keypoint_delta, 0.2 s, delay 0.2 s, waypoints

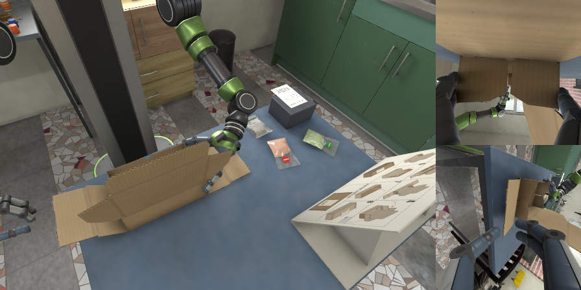R -402 532 218, 76 60 25, 45 -76 46, 24, tips 0 -21 146, 12 20 147, -12 19 146. L -54 591 413, -79 44 -43, 47 -2 -88, 126, tips 0 86 138, 12 -83 141, -12 -83 141. Base. Camera 640, 2 77 64, 100 -3 0

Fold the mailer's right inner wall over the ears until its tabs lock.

R502528502502497501498504497t500500500i500500500m500501500 L500501500500501500500501501t500467511i500531510m500530510 B500500500
